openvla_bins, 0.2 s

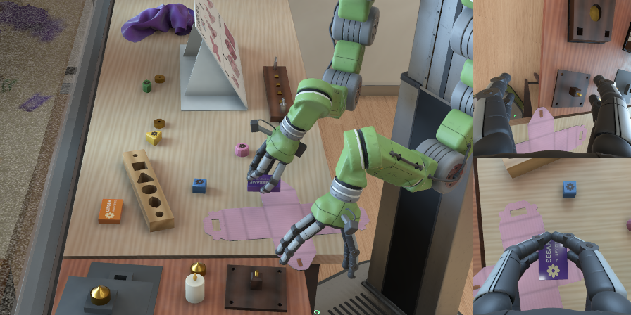R 51 48 1861, -47 70 53, 6 -57 82, 0, tips 18 -7 146, 18 6 146, -18 32 146, -18 -30 146. L 160 208 1576, -31 89 33, -93 -22 -28, 126, tips 18 74 147, 18 -74 147, -18 -74 147, -18 74 147. Base. Camera 1175, 3 -82 -57

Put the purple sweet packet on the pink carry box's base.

151 155 116 128 106 122 0 128 128 128 128 128 128 128 128 128 128 128 128 128 128 128 128 128 128 255 128 128 128 128 128 128 128 128 128 128 128 128 128 128 128
